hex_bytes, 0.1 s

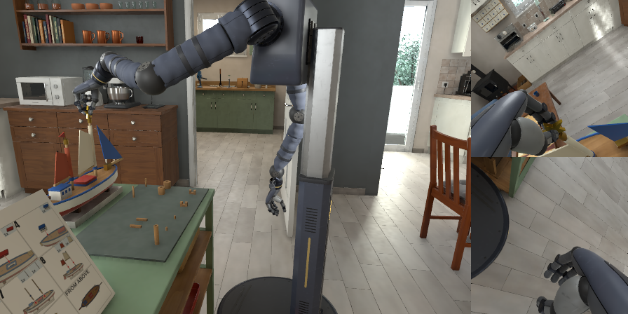R 236 710 1494, 58 82 -6, -75 56 35, 31, tips 15 24 124, 21 70 125, 4 70 125, -12 70 122, -28 73 110. L -558 172 1220, -10 99 8, 99 10 -10, 0, tips 15 -40 124, 23 -54 125, 5 -54 124, -10 -43 56, -22 -42 51. Base. Camera 1286, 0 27 96, 100 -1 0

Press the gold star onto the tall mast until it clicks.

800800800800800800ACF8008008008008008008008008008008008008008008007FE7FA7D2800800800FFF800800800800800800800800800800800800800800800800800800
